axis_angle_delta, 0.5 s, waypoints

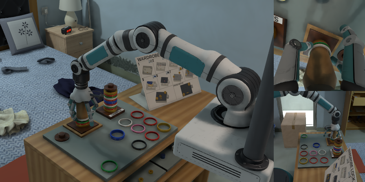R 751 3 86, 0 0 -100, 62 79 0, 68, tips 0 -42 147, 89 -29 145, 25 35 147, -25 33 147, -89 -29 145. Base. Camera -166 942 908, 49 -74 -47, -82 -57 5

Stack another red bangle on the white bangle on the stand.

position: 0.1 0.0 4.2; gripper: 8.6; thumb: 0.0 -1.1 0.0; index: 1.4 -0.4 -0.7; middle: 0.6 0.8 0.0; ring: -0.6 0.9 0.0; little: -1.6 -0.5 -0.9
base: 0.0 0.0 0.0
